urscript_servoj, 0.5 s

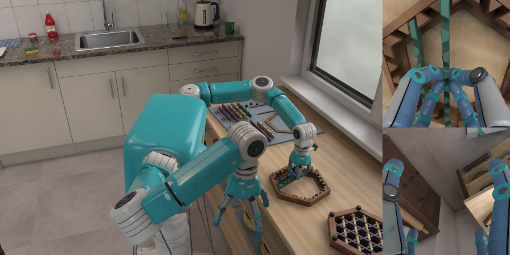R joints 167 108 -126 110 120 -115 -1, 303 -445 344, 0 0 -100, 83 56 0, 126, tips 0 -73 123, 72 0 123, 0 72 123, -72 0 123. L joints 96 36 -91 79 -81 75 59, 533 114 42, 1 2 -100, 100 -3 1, 9, tips 0 11 122, 11 0 123, 0 -11 123, -12 0 123. Torso joints 317. Base. Camera 293 -1094 974, -14 85 -51, 99 15 -3
servoj([2.9089, 1.8879, -2.2058, 1.9278, 2.0966, -2.0070, -0.0120]) # right
rq_move(0) # right
set_thumb([0.000, -0.073, 0.123]) # right
set_index([0.072, 0.000, 0.123]) # right
set_middle([0.000, 0.072, 0.123]) # right
set_ring([-0.072, 0.000, 0.123]) # right
servoj([1.6731, 0.6321, -1.5853, 1.3759, -1.4198, 1.3155, 1.0221]) # left
rq_move(238) # left
set_thumb([0.000, 0.011, 0.122]) # left
set_index([0.011, 0.000, 0.123]) # left
set_middle([0.000, -0.011, 0.123]) # left
set_ring([-0.012, 0.000, 0.123]) # left
set_torso([0.317])
set_base([0.000, 0.000, 0.0000])

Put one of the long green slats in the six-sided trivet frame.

servoj([1.6521, 0.6216, -1.5818, 1.3512, -1.4086, 1.3116, 0.9998]) # left
rq_move(255) # left
set_thumb([0.000, 0.000, 0.116]) # left
set_index([-0.005, 0.000, 0.112]) # left
set_middle([0.000, 0.008, 0.112]) # left
set_ring([0.006, 0.000, 0.113]) # left
set_base([0.000, 0.000, 0.0003])
